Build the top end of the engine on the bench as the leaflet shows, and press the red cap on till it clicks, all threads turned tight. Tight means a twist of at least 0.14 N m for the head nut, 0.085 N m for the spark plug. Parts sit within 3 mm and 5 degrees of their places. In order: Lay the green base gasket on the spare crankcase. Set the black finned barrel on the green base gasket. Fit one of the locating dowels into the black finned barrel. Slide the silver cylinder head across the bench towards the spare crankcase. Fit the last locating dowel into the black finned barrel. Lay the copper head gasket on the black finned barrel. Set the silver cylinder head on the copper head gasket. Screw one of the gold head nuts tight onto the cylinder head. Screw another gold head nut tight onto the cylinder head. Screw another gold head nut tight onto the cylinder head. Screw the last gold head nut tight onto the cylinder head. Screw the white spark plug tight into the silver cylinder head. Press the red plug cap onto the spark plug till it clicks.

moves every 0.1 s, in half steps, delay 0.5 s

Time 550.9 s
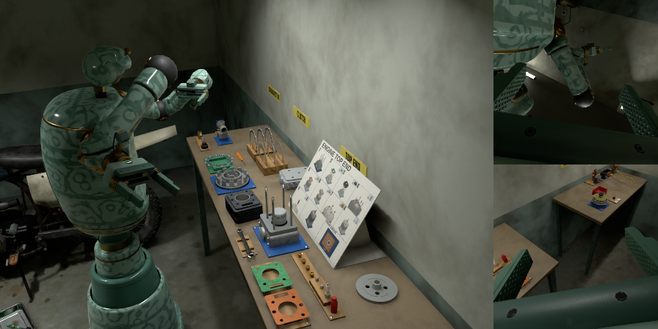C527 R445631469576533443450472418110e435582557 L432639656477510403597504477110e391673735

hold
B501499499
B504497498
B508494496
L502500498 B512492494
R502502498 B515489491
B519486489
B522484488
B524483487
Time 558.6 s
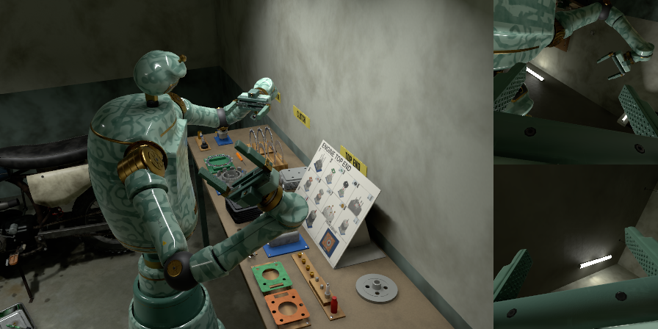C527 R480607467434425498427564523110e452678461 L488639613460510409592504460110e462673699

R527674566400514528500
R521684555405510523500
R516686552412506520500
R514680548419504512500
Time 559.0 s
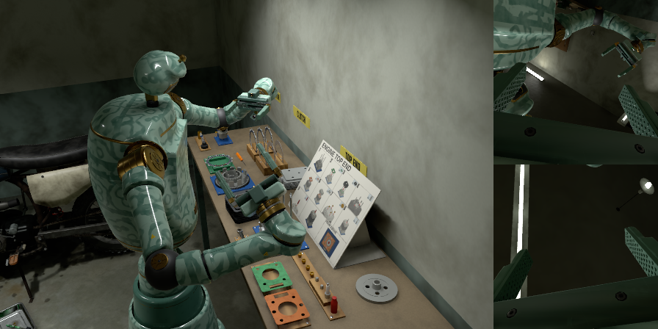C527 R489626498454439565413546481110e443670453 L488639613460510409592504460110e462673699

R513666542427502504500e529506511
R513650532434500497500e531502510
R512634518439498492500e531502512
R514618507443500491500e527502511
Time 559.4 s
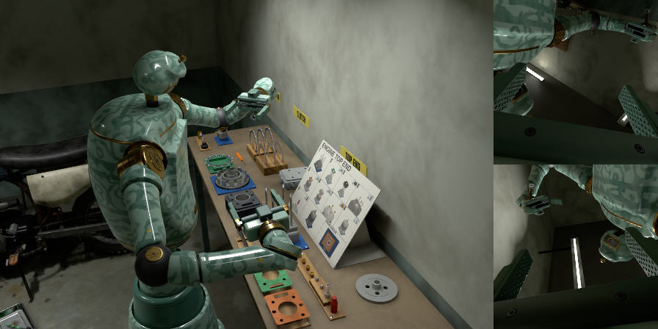C527 R494665512468492594405505469110e440663449 L488639613460510409592504460110e462673699

R516604501449500488500e527500511
R518592496454498485500e525500511
R521578492460498482500e522498510
R520564490465498480500e520498508
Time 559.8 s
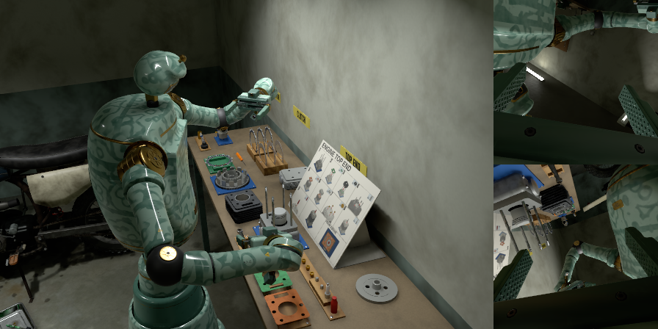C527 R497704521468545583405485472110e447666452 L488639613460510409592504460110e462673699

R520552490470496482500e518498509
R520542490474496483500e518496507
R518534490478498484500e516496507
R517528493481498487500e511498506
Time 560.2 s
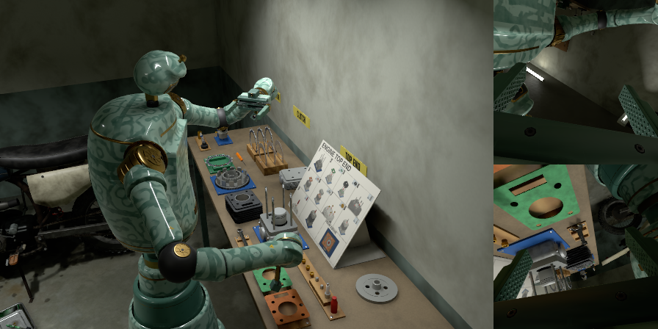C527 R501724521473571565404486476110e451666454 L488639613460510409592504460110e462673699

R515520493485498489500e511498506
R511516494490498490500e507498503
R509510496493498493500e507498503
R505506497495498495500
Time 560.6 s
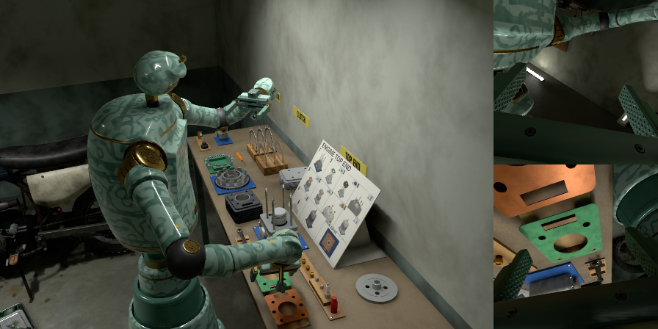C527 R506735519482586547403493475110e455665456 L488639613460510409592504460110e462673699

R502502500
hold
hold
hold
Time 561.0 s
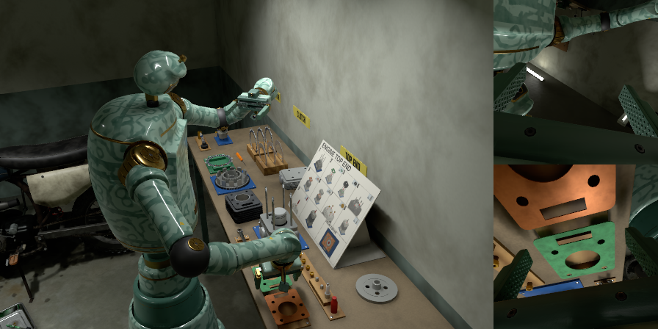C527 R509739518489592538403499474110e458665457 L488639613460510409592504460110e462673699

L500520510514492509500
L502542522531484520500
L502552528540480527500
L502556530543478530500
L502560532545478530500
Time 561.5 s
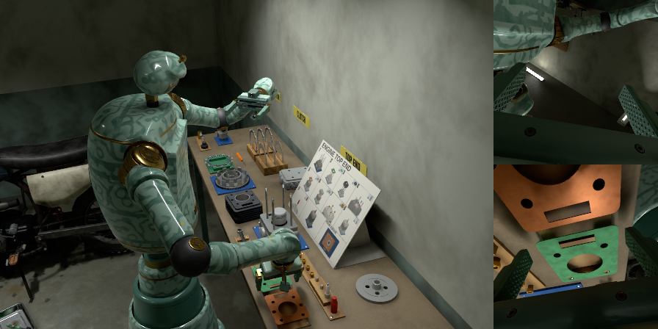C527 R509740517490593536404500474110e458665458 L488639613460510409592504460110e462673699

L500560533545478530500
L501558535544476528500
L501558535542474528500
L501556535542472526500
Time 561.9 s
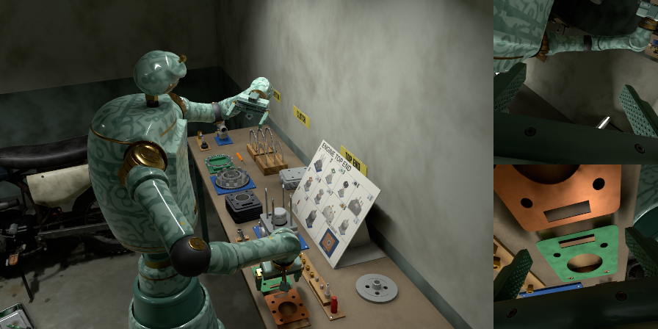C527 R509740518490593537404500474110e458665458 L489648618468525409593527475110e456669705

L501556535542472526500
L501554536542468524500
L501552536539466523500
L501550536539464521500
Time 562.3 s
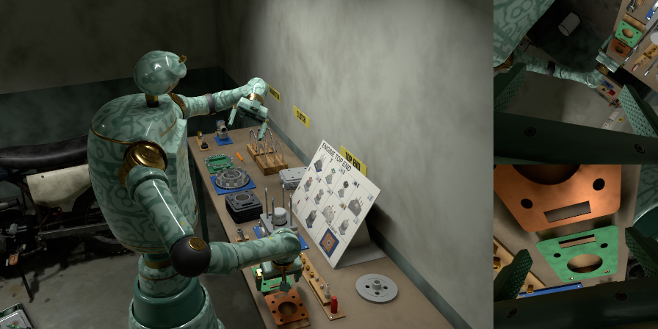C527 R509740517490593537404500474110e458665458 L489661625476548416586551505110e449661711

L503546534536464517500
L500528522522478510500
R498498500
hold
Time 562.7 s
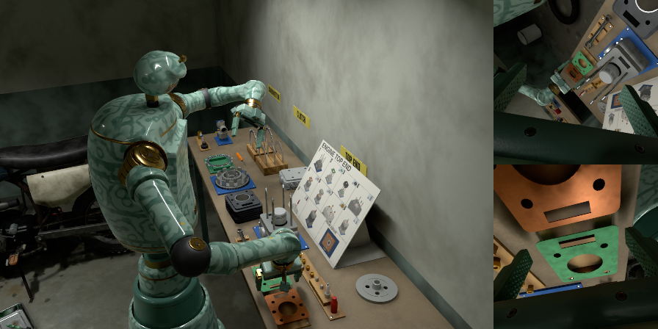C527 R509740517490593537404500474110e458665458 L489674633482569430569560541110e445655715

hold
hold
hold
hold
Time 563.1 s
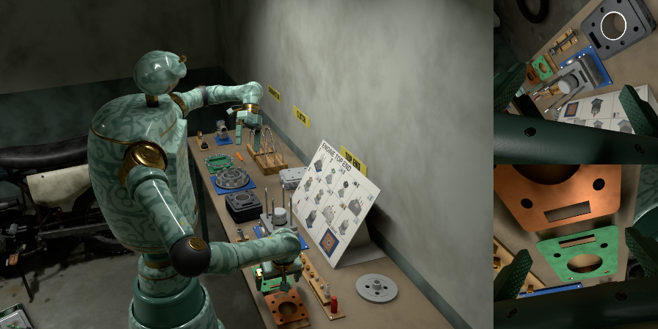C527 R509740517490593537404500474110e458665458 L490682639487580442551555566110e442652716

R500500500
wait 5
R494504511500498500500
R492510520
R493512516500498500500
R495510505
R498506500
hold
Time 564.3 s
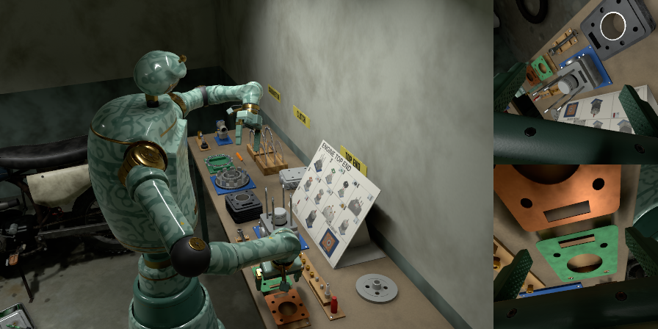C527 R509740518490593536404500474110e458665458 L490682639487580442552555565110e442652716

hold
R500500500500500500484
hold
hold
